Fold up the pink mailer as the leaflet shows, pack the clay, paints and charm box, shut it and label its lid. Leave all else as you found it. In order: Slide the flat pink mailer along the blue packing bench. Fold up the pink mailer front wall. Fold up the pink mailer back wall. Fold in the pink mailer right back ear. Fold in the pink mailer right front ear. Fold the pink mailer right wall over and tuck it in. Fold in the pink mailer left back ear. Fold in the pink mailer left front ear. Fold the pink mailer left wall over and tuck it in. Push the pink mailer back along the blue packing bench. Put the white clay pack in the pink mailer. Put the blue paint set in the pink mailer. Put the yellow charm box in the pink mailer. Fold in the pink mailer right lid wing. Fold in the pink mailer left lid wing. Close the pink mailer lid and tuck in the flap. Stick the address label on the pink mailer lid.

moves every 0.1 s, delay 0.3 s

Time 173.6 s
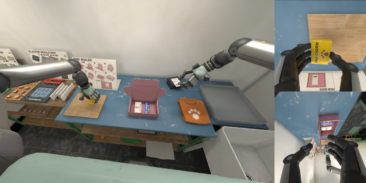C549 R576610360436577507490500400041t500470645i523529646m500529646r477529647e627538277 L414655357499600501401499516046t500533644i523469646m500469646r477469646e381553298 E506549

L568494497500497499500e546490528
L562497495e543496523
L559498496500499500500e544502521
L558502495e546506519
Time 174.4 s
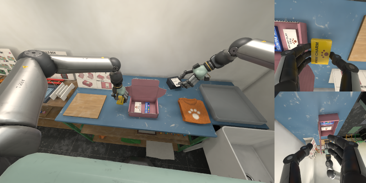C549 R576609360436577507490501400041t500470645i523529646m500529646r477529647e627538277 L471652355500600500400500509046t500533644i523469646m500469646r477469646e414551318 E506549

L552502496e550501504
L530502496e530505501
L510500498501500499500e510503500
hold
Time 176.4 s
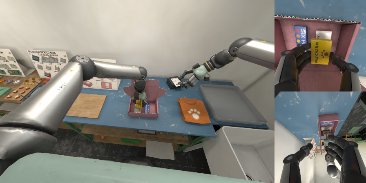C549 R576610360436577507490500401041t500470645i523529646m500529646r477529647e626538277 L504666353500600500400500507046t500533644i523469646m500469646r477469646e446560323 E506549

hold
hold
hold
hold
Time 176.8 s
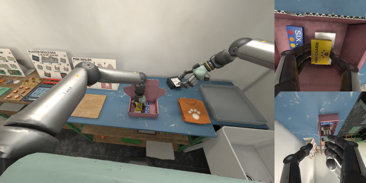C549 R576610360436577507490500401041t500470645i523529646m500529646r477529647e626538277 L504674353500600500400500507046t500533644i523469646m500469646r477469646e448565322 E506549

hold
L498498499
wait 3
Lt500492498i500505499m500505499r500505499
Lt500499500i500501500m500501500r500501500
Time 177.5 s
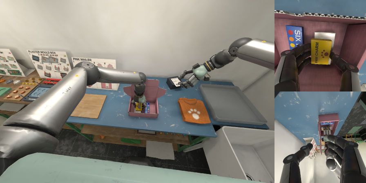C549 R576610360436577507490500400041t500470645i523529646m500529646r477529647e626538277 L504674353500600500400500507047t500533644i523469646m500469646r477469646e447565322 E506549

Lt500501500i500499500m500499500r500499500
hold
Lt500500499i500499500m500499500r500499500
Lt500501500i500498500m500499500r500499500
Lt500504500i500495500m500494500r500494500
Lt500509500i500491500m500491500r500491500
hold
Lt500506500
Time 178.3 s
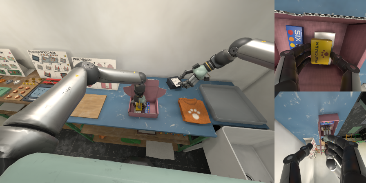C549 R576610360436577507490500400041t500470645i523529646m500529646r477529647e626538277 L504674353500600500400500507051t500536644i523467646m500467646r477467646e447565322 E506549

hold
hold
hold
hold
L499487499
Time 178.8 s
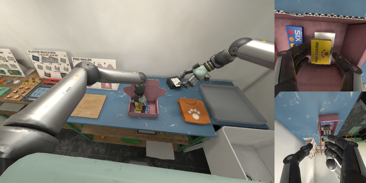C549 R576610360436577507490500401041t500470645i523529646m500529646r477529647e626538277 L504674353500600500400500507067t500544645i523458646m500459646r477459646e447565322 E506549

L499464499e496477502
L493449499501503499500e484468502
L484450497501508496500e469466500
L470459496502516492500e448471496
L455466495503526488500
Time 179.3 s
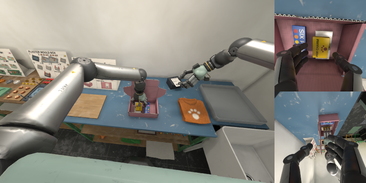C549 R576610360436576507490500400041t500470645i523529646m500529646r477529647e626538276 L504664353500600501400500508067t500544645i523458646m500459646r477459646e446561323 E506549

L446471495504532485500
L443474494504535483500
L448474499506536483500
L456475508509536483500
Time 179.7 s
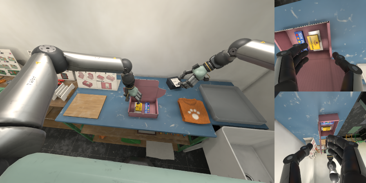C549 R575611360436576507490500400041t500470645i523529646m500529646r477529647e626538277 L490648352514599503408512537068t500544645i523458646m500459646r477459646e423548320 E506549

R497506501 L467476518511535484500
R491519504500499500500 L476477526514534485500e484495486
R486528506 L483478532515533485500e497493496
R484530506500499500500 L486478536516533485500
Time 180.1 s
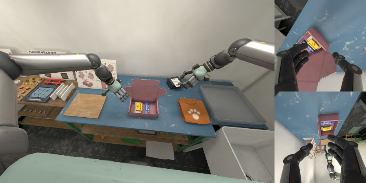C549 R576611360436577507490501401041t500470645i523529646m500529646r477529647e627538277 L470637354540592500444524580068t500544645i523458646m500459646r477459646e392545306 E506549

R483526505500499500500 L493485531515528487500
R483525502 L502496522512521490500
R482523501 L511509511507513493500
R481521500 L520520502503506497500
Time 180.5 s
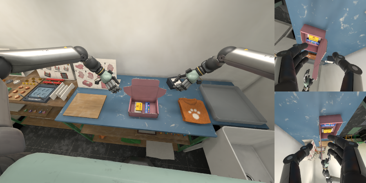C549 R570622362436577505492500400041t500470645i523529646m500529646r477529647e624543281 L463626368558581496493509599068t500544645i523458646m500459646r477459646e388542302 E506549

R486516499 L519521497
R494507499 L510510498501500500500
hold
hold
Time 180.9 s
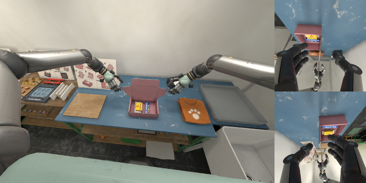C549 R562632363436577505492500400041t500470645i523529646m500529646r477529647e621549285 L468632372564577493511501599068t500544645i523458646m500459646r477459646e394546307 E506549

L499498498
hold
hold
R501499499
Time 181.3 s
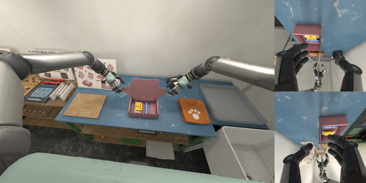C549 R561633363436577505492500400041t500470645i523529646m500529646r477529647e621550286 L470633372564577493511500599068t500544645i523458646m500459646r477459646e395547308 E506549

hold
R500498499
hold
hold
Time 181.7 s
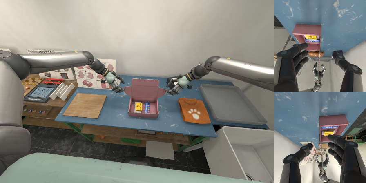C549 R561633364436577505492500400041t500470645i523529646m500529646r477529647e621550286 L470633372564577493510500599068t500544645i523458646m500459646r477459646e395547308 E506549

R496504499500499500500t500502500i500499500m500498500r500498500 L504504498t500498500i500502500m500502500r500502500
R492509499t500505500i500495500m500495500r500495500 L508509498500499500500t500495500i500505500m500505500r500505500
R490512499500498500500r500495500 L510512498
R490511500t500505500i500495500m500495500r500495500 L510511498t500495500i500505500m500505500r500505500
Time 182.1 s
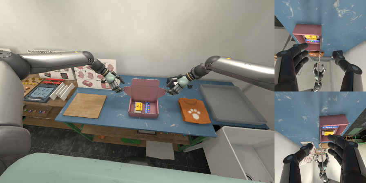C549 R561633364436577505492500400041t500470645i523529646m500529646r477529647e621550286 L470633372564577494510500599068t500544645i523458646m500459646r477459646e395547308 E506549

R490511499500498500500t500505500i500495500m500495500r500495500 L511510498t500495500i500505500m500505500r500505500
R491509499t500505500i500495500m500495500r500495500 L510510498500499500500t500495500i500505500m500505500r500505500
R494505499t500505500i500495500m500495500r500495500 L506506498t500495500i500505500m500505500r500505500
Rt500505500i500495500m500495500r500495500 Lt500495500i500505500m500505500r500505500
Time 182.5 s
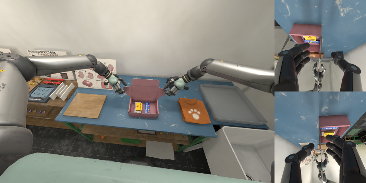C549 R557638364436577503495500400031t500474645i523524646m500524646r477524647e618552288 L474639372564577494510500600058t500539645i523463646m500463646r477464646e397550310 E506549

Rt500505500i500495500m500495500r500495500 Lt500495500i500504500m500504500r500504500
Rt500505500i500495500m500495500r500495500 Lt500496500i500505500m500505500r500504500
Rt500505500i500495500m500495500r500495500 Lt500495500i500504500m500504500r500504500
Rt500505500i500495500m500495500r500495500 Lt500496500i500504500m500504500r500504500
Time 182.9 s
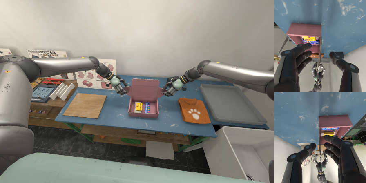C549 R555640364436577503496500400020t500480645i523518646m500518646r477518647e616554290 L476641372564577494509500600048t500534645i523469646m500469646r477469646e398552311 E506549

Rt500505500i500495500m500495500r500495500 Lt500495500i500504500m500504500r500504500
Rt500505500i500495500m500495500r500494500 Lt500496500i500504500m500504500r500504500
Rt500505500i500495500m500495500r500494500 Lt500495500i500504500m500504500r500504500
Rt500505500i500495500m500495500r500494500 Lt500496500i500504500m500504500r500504500
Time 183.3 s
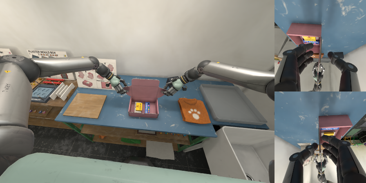C549 R555640364436577503496500400010t500485645i523513646m500513647r477513647e617554290 L476641372564577494509500600039t500530645i523473646m500474646r477473646e398552311 E506549

Rt500505500i500495500m500495500r500495500 Lt500496500i500504500m500504500r500504500
Rt500502499i500499499m500499499r500498499 Lt500496500i500504500m500504500r500504500
Rt500506497i500498498m500498498r500497498 Lt500496500i500504500m500504500r500504500
R500500497500502500500t500510495i500496497m500496497r500495497 L500500497501497500500t500496500i500504500m500504500r500504500
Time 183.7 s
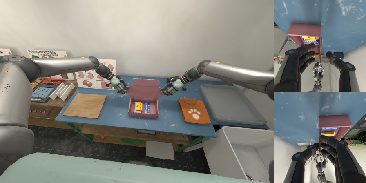C549 R555640364436577503496500400001t500489645i523508647m500508647r477507647e617554290 L476641372564577494509500600029t500525645i523478646m500478646r477478646e398552311 E506549

R499500491500516500500t500510495i500495498 L501500491501484500500t500496500i500504500m500504500r500504500
R498500484501531500500t500510495i500494498m500495498e537511462 L501500484501470500500t500496500i500504500m500504500r500504500
R496499480501538500500r500494498 L503497480501464499500t500496500i500504500m500504500r500504500
R493498481501539501500i500496499 L505497481501462499500t500496500i500504500m500504500r500504500e476509480
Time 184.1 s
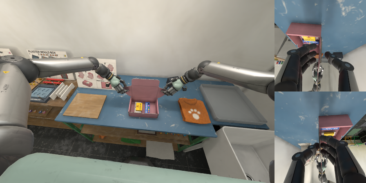C549 R555640363436577505492500400000t500490645i523507646m500507646r477507647e617554289 L476641371564577498504500600021t500521645i523482646m500482646r477482646e397552310 E506549

R490498485501539501500r500492497 L508499484501463499500t500501500i500504500m500504500r500504500e489506490
R488500488500540501500i500499500m500496499r500490496 L510501486500462499500t500501500i500504500m500504500r500504500e500506500
R486500490500540501500 L511501488500462499500i500504500m500504500r500504500e513506511
R485501490500539501500 L512501489501463500500i500504500m500504500r500501500e527504523
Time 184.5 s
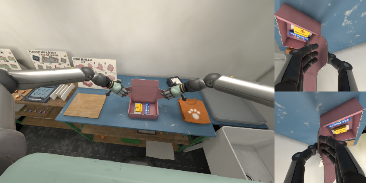C549 R553640358449577539441501419000t500490645i523504645m500507646r477509647e632559274 L478641366556577531452499588014t500518645i523487646m500487646r477487646e383556300 E506549

R484501492500536501500 L513501491501466500500i500504500m500504500r500499500e536508529
R486501496500531500500 L513500495501470500500i500504500m500504500e543519529
R486502499500528500500e457508544 L515499496500473500500i500504500m500504500e550523529
R484501500501525500500 L516499497500476500500t500495499i500500499m500500499r500502500e559512530
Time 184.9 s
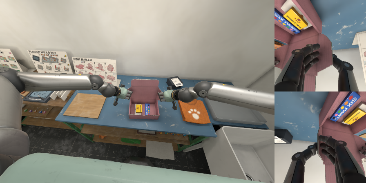C549 R548640354477576561406500465000t500490645i523504646m500507646r477509647e630562276 L482641361532576557413500549013t500521645i523491646m500491646r477490646e387558304 E506549

R486502498501519500500 L514500496501482500500t500491497i500501499m500501499r500504499e557493525
R491504491501510500500i500496498r500494497 L508503491502491501500t500487495i500502498m500502498r500505498e539486516
R496508485r500497499 L502507486e520491507
R497511483501500499500i500493497e492501504 L501509484i500503499m500503499r500503499e511500503
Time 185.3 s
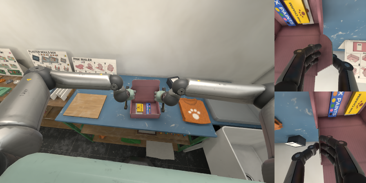C549 R542641353502575566400499503000t500490644i523507647m500506646r477505646e614565292 L487642359510576565401501514010t500522646i523494646m500494646r477489646e406565314 E506549

R497513484501500499500 L500511485501500501500t500493498e509506502
R498515485501500499500 L499514486502500500500r500503500
R499517485502500499500 L498517486503500500500m500502500r500504499
R499519486502500499500 L497519488503500501500i500501500m500503499r500505499
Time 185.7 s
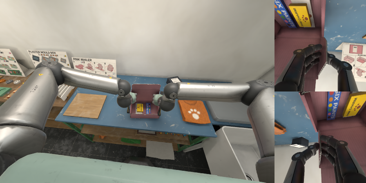C549 R540644348505574568400499509000t500490644i523509647m500507646r477504646e607566297 L488645354506574567400501509001t500515643i523496644m500496645r477492645e416562319 E506549

R499520488502499499500 L498520489502500501500m500504499r500506498
R500519489501499499500 L498518490502500500500i500501500
R500515490501500499500t500508497m500493497r500497498 L498515491t500494498i500501500
R500509493
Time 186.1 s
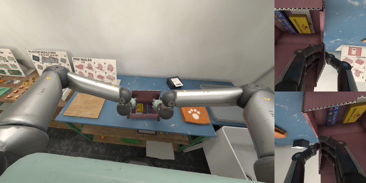C549 R540650343506571571400499509000t500491644i523503645m500508647r477505646e605571297 L487651349507571570400500509000t500514643i523497644m500496645r477493645e418567319 E506549

Rt500505498i500501500m500496498r500495497 L500504496500500501500i500501500
Rt500505498i500501500r500497499
Ri500500501m500495498
Ri500499500 Lm500504499
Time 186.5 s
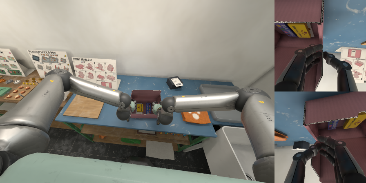C549 R540655340506569572400499509000t500495642i523502644m500506646r477503645e606575296 L487655347507569572400501509000t500514643i523498644m500497645r477493645e419571318 E506549

R500499497t500504498i500501500m500494498r500501500
R500499492t500496500i500508501m500501499r500509502 Lm500504498
R501498490500498500500t500485502i500517502m500511500r500518503
R504497493499495499500t500480503i500520502m500513500r500520502
R508496497498493499500t500482502i500516501m500514500r500517501
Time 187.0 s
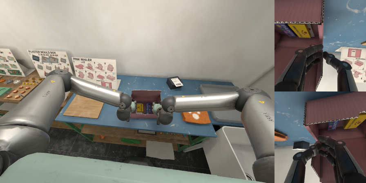C549 R540655340506569572400500509000t500495642i523502645m500508647r477500644e606575296 L487655347507569572400501509000t500514643i523499644m500497645r477494645e419572318 E506549

R508496498497491500500r500510500
R508495498497491500500i500504500
R508495499498491500500
R506494501498493500500e515482489 L499502498
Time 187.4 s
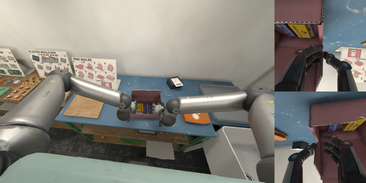C549 R542655338502570571400501503021t500480645i523520647m500519647r477519646e611570293 L487655347507569572400501509000t500514643i523499644m500497645r477494645e419572318 E506549

R503490507499496500500e507486496
R500488512e500490501 Lm500504498
R499488513e498492503
R499489512
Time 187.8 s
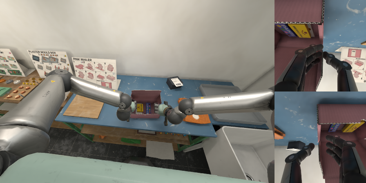C549 R545653338494573568400501491032t500475645i523524647m500524646r477524647e619561288 L487655347507569572400501509000t500514643i523499644m500497645r477494645e419572319 E506549

R499491510
R500494506
R500496503
hold
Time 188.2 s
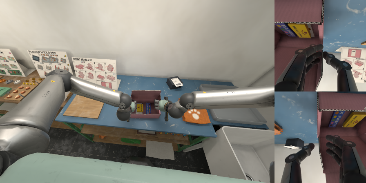C549 R545648343493573568401500489032t500474645i523524647m500524646r477524647e619557288 L487655347507569572400501509000t500514643i523499644m500497645r477494645e419572318 E506549

hold
hold
hold
hold
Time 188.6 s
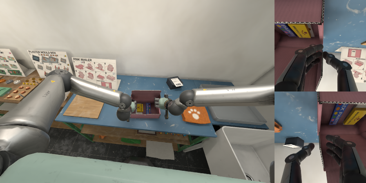C549 R545647345493573568401500490032t500474645i523524647m500524646r477524647e619556288 L487655347507569572400501509000t500514643i523499644m500497645r477494645e419572318 E506549

R498500499
hold
R499499499
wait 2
R499500498500501500500t500502500i500497500m500498500r500497500
R499500498500502500500t500505500i500495500m500495500r500495500 Lt500495499m500505498
R499500498
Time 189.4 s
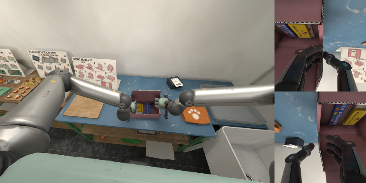C549 R545647345493573568401501490032t500474645i523524647m500524646r477524647e618557289 L487655347507569572400501509000t500514643i523499644m500497645r477494645e419572318 E506549

Rt500505500i500495500m500495500r500495500
Rt500505500i500495500m500495500r500495500
Rt500505500i500495500m500495500r500495500
Rt500505500i500495500m500495500r500495500
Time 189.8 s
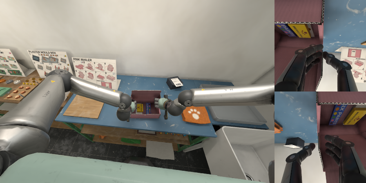C549 R545647345494573568400500491025t500477645i523520647m500521646r477520647e618557289 L487655347507569572400501509000t500514644i523499644m500497645r477494645e419572318 E506549

Rt500505500i500495500m500495500r500495500
Rt500505500i500495500m500495500r500495500
Rt500504500i500495500m500495500r500495500 Lt500494498i500501500m500506497r500505498
Rt500504500i500495500m500495500r500495500
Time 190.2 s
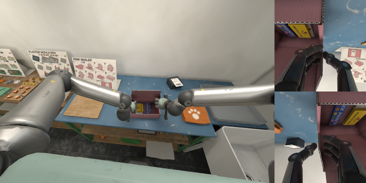C549 R545647345494573568400500491015t500483645i523515647m500515646r477515647e618557289 L487655347507569572400501509000t500514644i523499644m500497645r477494645e419572319 E506549

Rt500504500i500495500m500495500r500495500
Rt500504500i500495500m500495500r500497500 Lt500496499m500505498r500504499
Rt500501500i500498500m500498500r500499500 Lt500499500m500502500r500501500
Rt500504498i500498499m500499499r500496498 Lt500501500i500499500m500499500r500499500
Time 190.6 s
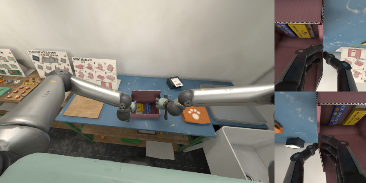C549 R545647345494573568400500491005t500487645i523509647m500510647r477510647e618557289 L487655347507569572400501509000t500514644i523499644m500497645r477494645e419572319 E506549

Rt500509496i500497498m500497498r500494497
Rt500512494i500495497m500495497r500492496 Lt500501500i500498500m500499500r500499500
Li500498500m500498500r500499500
Rt500511495i500495498m500494498r500492497 Lt500503500i500496500m500496500r500497500
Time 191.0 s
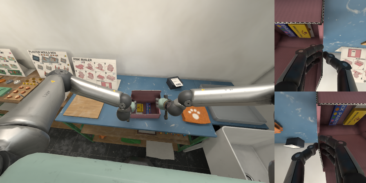C549 R545647345494573568400501491001t500489645i523506647m500507647r477509647e618557289 L487655347507569572400501509000t500515644i523500644m500497646r477493646e419572319 E506549

Lt500504499i500495500m500496500r500496500
Lt500504499r500496500
Rt500511495 Lt500503499m500498500
hold
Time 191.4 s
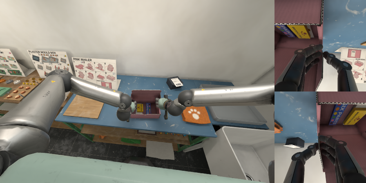C549 R545647345494573568400501491000t500490644i523505646m500507646r477508646e618557289 L487656347507569572400500509004t500517644i523497644m500495645r477492645e419572318 E506549

L501494499499501500500
L502490499498502501500
L503487499498503501500e498487502
L503487498498503501500t500499500e499486502
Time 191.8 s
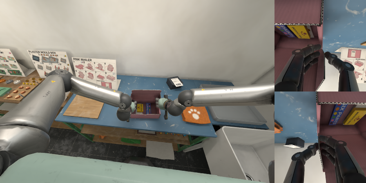C549 R545647345494573568400501491000t500490644i523505646m500506646r477508647e618557289 L487656347506569572400500509012t500521644i523493644m500492645r477488645e419572318 E506549

L503485498498503501500t500498500
R500499499500501500500 L503486499498502501500t500497500
R497497501500505500500 L504489502498497500500t500496500e512487505
R495495504499508501500 L506492504498492499500t500496499e527483508
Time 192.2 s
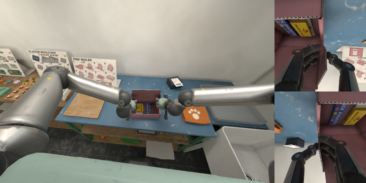C549 R545647345494573568400501491000t500490644i523505646m500506646r477508647e618557289 L488651347508571569401499513013t500522644i523493644m500492645r477488645e419567319 E506549

R494494505499506501500 L506494505499490500500t500495499e536481508
R494494505499503500500 L506494504499490500500e534481506
R495497502 L504496502t500495499e519488503
Re495499503 L502498500500497500500e509497501
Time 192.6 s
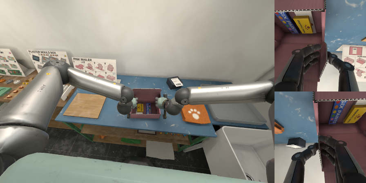C549 R544646346498574567400500497000t500490644i523505646m500506646r477507647e614557292 L490647348506574567400500509012t500522644i523493644m500492645r477488645e423561321 E506549

hold
Rt500512494m500496498r500496498 Lt500496499
hold
hold
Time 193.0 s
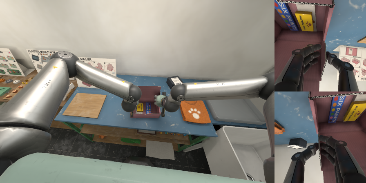C549 R543644347500575566400500500000t500490645i523505646m500506646r477506646e610555295 L491645349500574567400500500011t500520644i523493644m500492645r477488645e432555323 E506549

Lt500500501i500497502m500499501r500499501
Lt500502501i500500502m500502501r500502501e500498500
R498499500501500500500 L499499500r500503501e501494501
Li500503501m500504501r500504500e501494500
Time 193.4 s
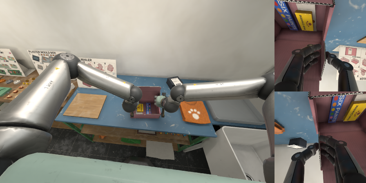C549 R543645347500575566400500500000t500489644i523505646m500506646r477505646e610556295 L491646349500574567400500500010t500519644i523493644m500492645r477488645e433556323 E506549

Li500504500m500504500r500505500
L500499499i500503500m500503500r500505500
Lr500505500
Lt500496499r500500499
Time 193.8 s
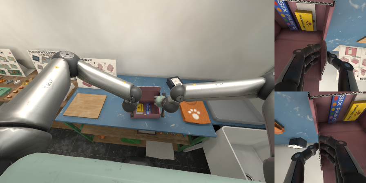C549 R543645347500574567400500500000t500489644i523505646m500506646r477505646e610556295 L491646349500574567400500500011t500522645i523493646m500493646r477490647e434554323 E506549

Lt500491497i500503498m500503498r500501498
Lt500486495i500505497m500505497r500502497
Lr500503498
Lt500489496i500504499m500504499r500503499
